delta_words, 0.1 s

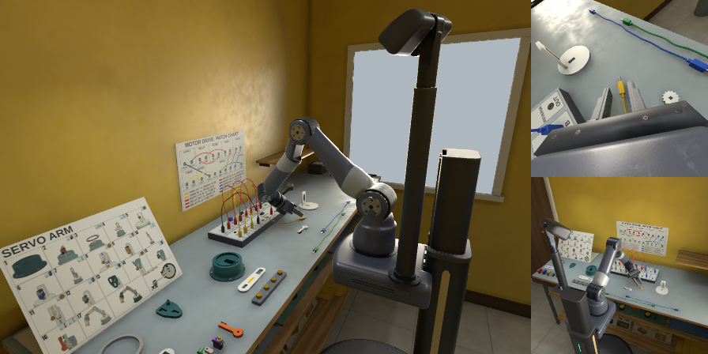R 141 564 1343, 69 61 39, 49 0 -87, 30. Base. Camera 606, -1 27 96, 100 3 0

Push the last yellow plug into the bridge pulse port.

R right 8 down 14 away 6 B500500500
